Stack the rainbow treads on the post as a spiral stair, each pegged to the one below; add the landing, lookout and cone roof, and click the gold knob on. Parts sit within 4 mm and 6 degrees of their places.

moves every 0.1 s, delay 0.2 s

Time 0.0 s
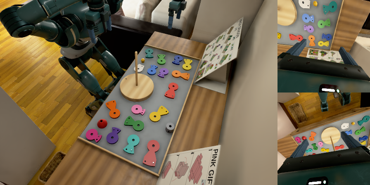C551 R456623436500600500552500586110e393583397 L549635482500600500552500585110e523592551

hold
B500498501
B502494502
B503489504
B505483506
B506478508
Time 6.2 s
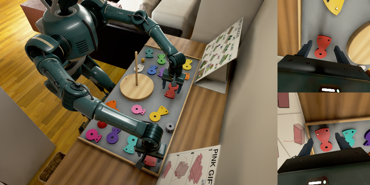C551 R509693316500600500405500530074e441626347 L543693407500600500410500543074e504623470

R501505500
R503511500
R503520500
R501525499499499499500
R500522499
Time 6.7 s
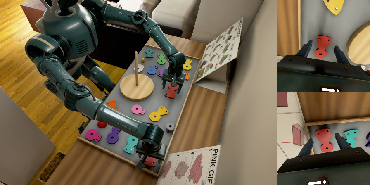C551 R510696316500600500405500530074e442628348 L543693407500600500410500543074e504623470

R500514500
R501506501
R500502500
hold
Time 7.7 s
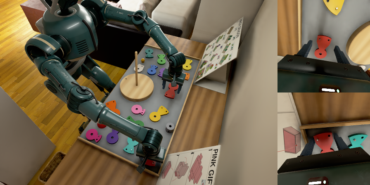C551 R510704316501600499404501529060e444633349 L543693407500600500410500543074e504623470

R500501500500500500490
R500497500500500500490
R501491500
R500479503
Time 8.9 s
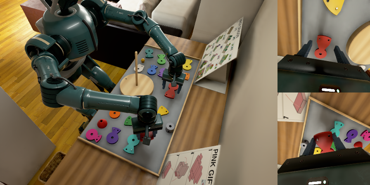C551 R505673334501600499403501475055e430612342 L543693407500600500410500543074e504624470

R493469528500449500500
R493469528501449500500
R493470528501449500500
R492471529500449500500
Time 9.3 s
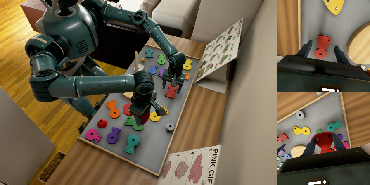C551 R502659347501600500449500414055e426605343 L543693407500600500410500543074e504624470

R492472530500449500500
R492472531500449501500e500488506
R491474532500449501500
R491476533500449500500
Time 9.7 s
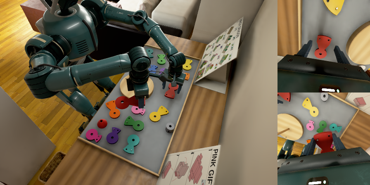C551 R499646360501600500524500403055e425602343 L543693407500600500410500543074e504624470

R491478534501449500500
R491479535501449501500
R490481536500450501500
R490484537500450500500e508493509
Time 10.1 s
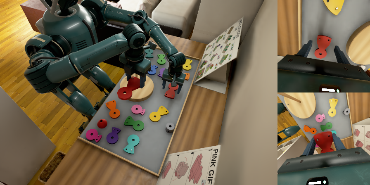C551 R495636375500600500586500448055e426598346 L543693407500600500410500543074e504624470

R490486538500449500500e509493510
R489489540500449500500e509491511
R489492543501449500500e509488514
R488495548501452500500e512490516
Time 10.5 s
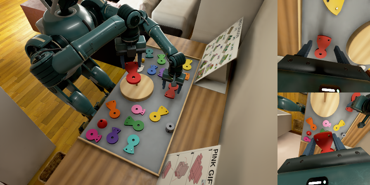C551 R490629391500600500597500523055e430595350 L543693407500600500410500543074e504624470

R486497555500455500500
R485500557500463500500
R486502553500476500500
R489505542501488500500
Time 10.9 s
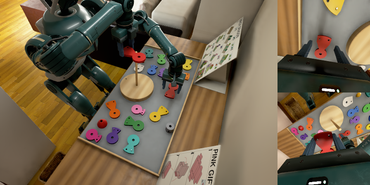C551 R485627414500600500558500581055e436591357 L543693407500600500410500543074e504624470

R492509528501495500500
R496511515
R499510506e502500502
R500507501
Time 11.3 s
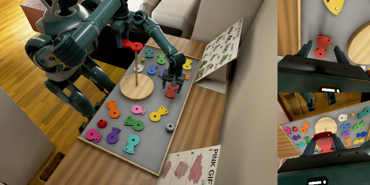C551 R480630430500600500543500590055e443590365 L543693407500600500410500543074e504624470

hold
hold
hold
hold
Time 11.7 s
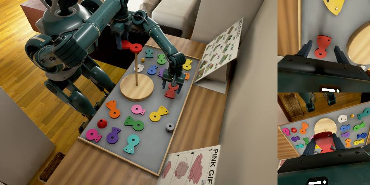C551 R480632431500600500544500590055e444590365 L543693407500600500410500543074e504623470

R500500500
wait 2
R500504500
R499509501499499500500
R499511500
R499510500
R499509500
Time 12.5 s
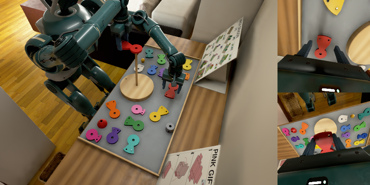C551 R480634431500600500543500590055e444591365 L543693407500600500410500543074e504623470

R500508500
R500508500
R500508500
R500505500
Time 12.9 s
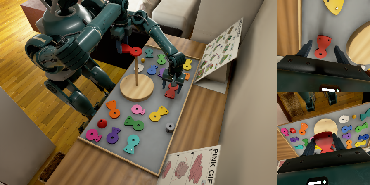C551 R480638431500600499543501590055e445593365 L543693407500600500410500543074e504623470

R500502500
hold
hold
R500506500
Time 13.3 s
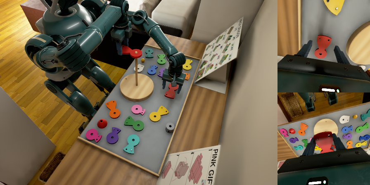C551 R480641431500600500543501590055e445594364 L543693407500600500410500543074e504623470

R500515500
R500529500e504510497
R500541500e505514496
R500548500e508520496
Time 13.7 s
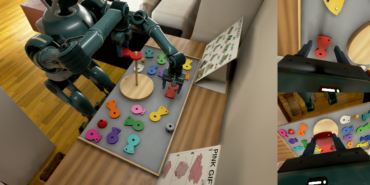C551 R480646431500600500543501590055e446595364 L543693407500600500410500543074e504623470

R500550500e509522496
R500550500e509522498
R500547500e509522499
R500537500e507518500
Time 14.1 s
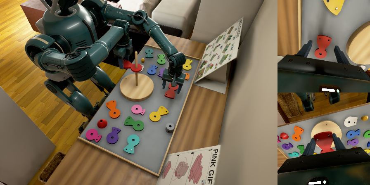C551 R480667431499600499543501590055e449603362 L543693407500600500410500543074e504623470

R500526500e504512499
R500515500e502507499
R500508500e501504499
Re500501499
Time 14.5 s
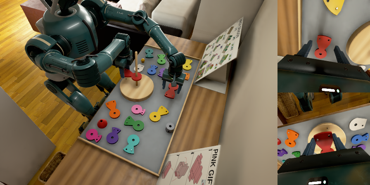C551 R480682431500600500543501590055e452611362 L543693407500600500410500543074e504624470

hold
hold
R500506500 L500505500
R500514500 L499512500
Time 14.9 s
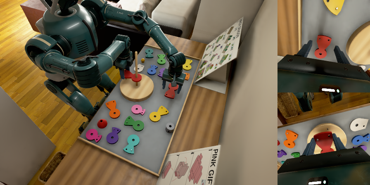C551 R480683431500600500543500590055e453612362 L543693407500600500410500543074e504624470

R500523500 L499520499
R500528500 L500525499
R500524500 L500522500
R500516500 L500515501
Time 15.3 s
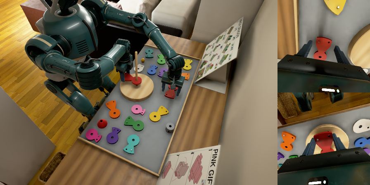C551 R480690431500600499543501590055e454615362 L542699407500600500410500543074e503626469

R499510500
R500508500 L500502500
hold
hold
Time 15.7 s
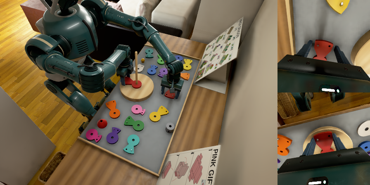C551 R480697431500600499543501590055e455620363 L542705407500600500410500543074e503631468

R500502500500501500500
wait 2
R500502500500500501519 L501500500500500501460
L501500500500500501460
L500500500500500500460
L500500500500500500460
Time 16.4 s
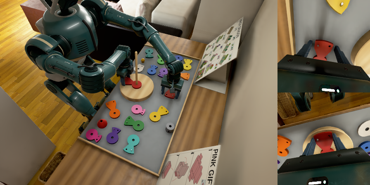C551 R480698431500600500543500590055e455620363 L543705407499600500410499543073e503631468

L501500500500500500460
L500500500500500500490
R499501500 L500499500500500500490
R496496502 L500494500500500500490
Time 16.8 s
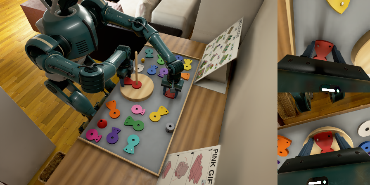C551 R480698431500600500543500590073e455620363 L542705407499600500410499543055e503631468

R491490502 L499486500
R486483495500501500500 L496472501
R482480483500503500500e482483481 L491459502500502500500
R477478466500511500500 L483449503500507500500
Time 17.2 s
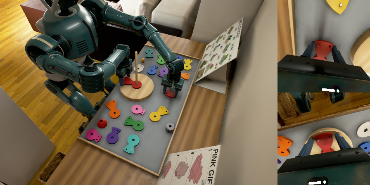C551 R478696431499600500543500590074e455619363 L542702407499600500410499543055e503629469

R475478452500520500500 L477443505500513500500
R474479443500526500500 L474440505500519500500
R475480439499530500500e431494457 L472440506501524501500
R475482437499531501500e425498464 L470441507501527501500
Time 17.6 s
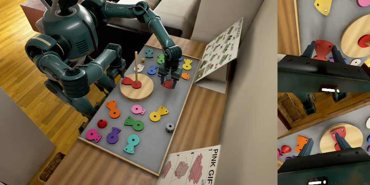C551 R468686418500600501558500582074e441613349 L536681409500600500415500552055e505612476

R475483437500530501500e422508472 L469442507500528501500
R477486443500523501500e428513481 L466443507500528501500
R480491450499514501500e441515490 L463445507501528500500
R486497464499507501500 L458449508501528500500
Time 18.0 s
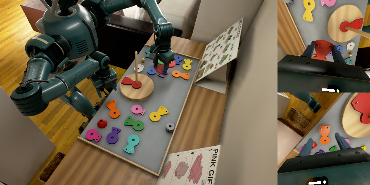C551 R457678391500600501588499548074e408613334 L523655412500600500441500580055e503597485

R492503477 L454455510500527501500
R497506489 L450468511500524501500
R499506496499500500500 L447480511500519501500
R500504499 L447492511500513501500
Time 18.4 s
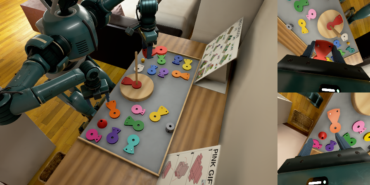C551 R450676375500600501593500536074e388619331 L505632416501600500478500598055e498585491

L452500510501508501500
L466508506
L481513503500501501500e498497501
L492512501e500499501
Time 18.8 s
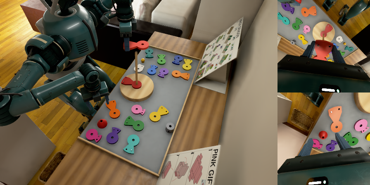C551 R450678374500600500593500536074e388620331 L483627422501600500499500600055e495580495

L498508500
hold
hold
hold
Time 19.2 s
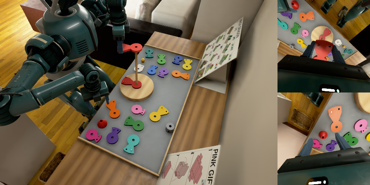C551 R450678374500600500593500536074e388620331 L478632423500600500500500600055e495580496

hold
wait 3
L500504500500500499500
L499509500
L499510500
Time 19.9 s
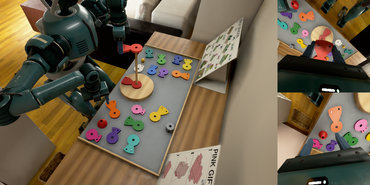C551 R450678374500600500593500536074e388620331 L478632423500600500500500600055e495580496

L500510501
L500509501
L500508500
L500509499
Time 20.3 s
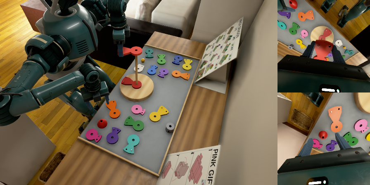C551 R450678374500600500593500536074e388620331 L478637423501600500500500600055e496581495

L500509500
L500505500
hold
hold
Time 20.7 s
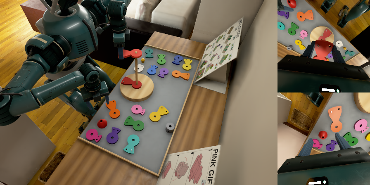C551 R450678374500600500593500536074e388620331 L478641423501600500500500600055e497582495

L500506500
L500514500
L500526500
L500537499e506510495
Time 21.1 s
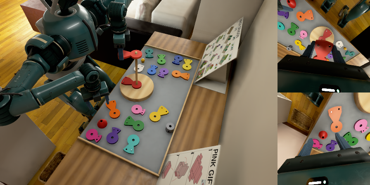C551 R450678374500600500593500536074e388620331 L477642423501600500500500600055e498583495

L501544499
L501547499
L501549499
L501549499
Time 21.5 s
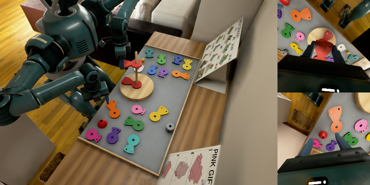C551 R450678374500600500593500536074e388620331 L478659423501600500500500600055e500587492

L501549499e505517487
L501547499
L501539499
L501530499
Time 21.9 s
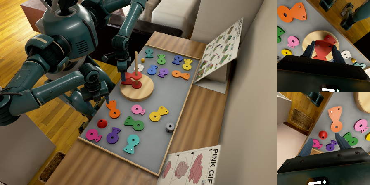C551 R450678374500600500593500536074e388620331 L477681423500600500500500600055e504596487

L501521499
L501513499500500499500
L501508499
L501506499
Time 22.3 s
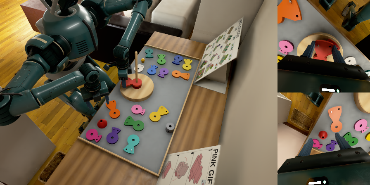C551 R450678374500600500593500536074e388620331 L477693423500600500500500600055e505602483

L501504499
hold
hold
L501502500499501500519
hold
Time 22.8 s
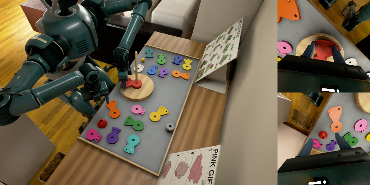C551 R450678374500600500593500536074e388620331 L477694423501600501499499600055e505604482

hold
hold
hold
L500501501
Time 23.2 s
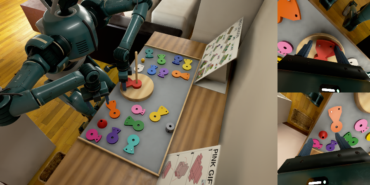C551 R450678374500600500593500536074e388620331 L478695422501600500500500600074e505604482

L497499501
L493494501
R501500502 L491488505500499500500
R502502504 L492484515
R503504509 L497486530500495500500
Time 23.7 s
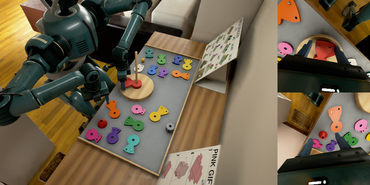C551 R450678374500600500593500536074e388620331 L476693423501600500500500600074e505603482

R505507515 L504491545500489500500e504482539
R509510521 L511495556500480500500e504482550
R512513527 L515497561500469500500e502485558
R513515530 L520499558500461501500e499490560
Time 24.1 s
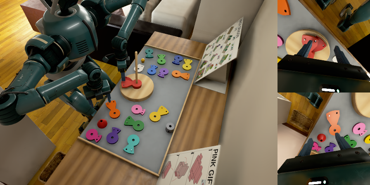C551 R452680379500600500593500536074e393619331 L476688438501600500488501599074e506597493

R512516529 L527500550501457501500e498498559
R510516523501499500500 L539500538501454500500e502517557
R507515516 L551501527501450500500e505531552
R504513510 L560501515501448500500e505531537
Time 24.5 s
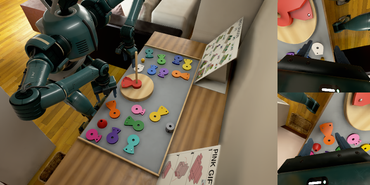C551 R458687391500600500593500536074e410616333 L486687461500600500434500575074e507592519

R501510504 L563501503501447500500
R500506501 L564501494501447500500
R500504500 L564500487500448499500
L563500482500448499500
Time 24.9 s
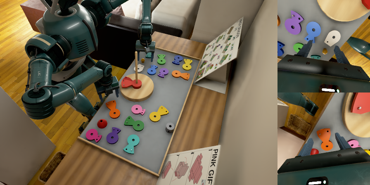C551 R459692395500600501593500537074e417618335 L512688465499600500400499506074e509604535

L562500479500448499500e509504465
L561500478500451499500e509507460
L561501477500457499500e508513456
R500501500 L557502478499467499500
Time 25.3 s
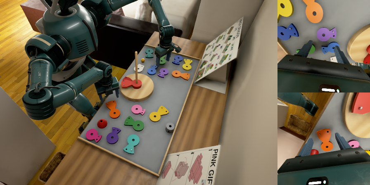C551 R459693395500600501593500537074e417618335 L539688457499600500425500434074e512606524

L549502481499480499500
R500500500 L543502484500488499500
L535505486500493499500
L527508488
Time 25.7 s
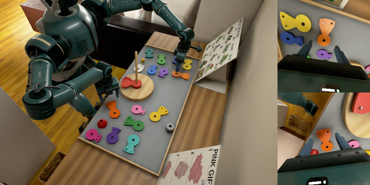C551 R459693395500600501593500537074e417618335 L562688449499600500460499408074e515614506

L516509492
L506508496
L501505498
hold
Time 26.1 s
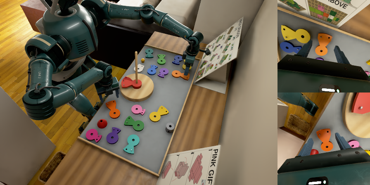C551 R459693395500600501593500537074e417618335 L572692445499600500464499407074e513625490

L500501499
hold
hold
R500505500
R500512499
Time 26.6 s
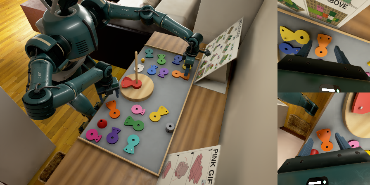C551 R459693395500600501593500537074e417618335 L572693444499600500464500407074e513626489

R500520499
R500525500
R500522500e507507502
R500515500e505505502
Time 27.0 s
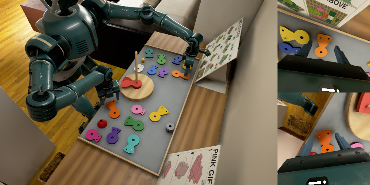C551 R459699395500600501593500537074e418621335 L572693444499600500464500407074e513626489

R500506500e501502500
hold
hold
R500500500
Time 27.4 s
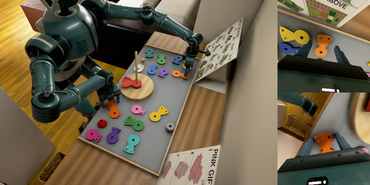C551 R459705395500600501593500537074e420624335 L572693444499600500464500407074e513626489

R500500500500501500460
R500500500500501500460
R500500500500500500460
R500500500500500500460
R500500500500500500460
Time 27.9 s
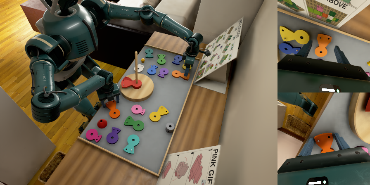C551 R459705395500600501593500536065e420624335 L572693444499600500464500407074e513626489

R500500500500500500490
R500499500500500500490
R500494500500500500490
R500486500
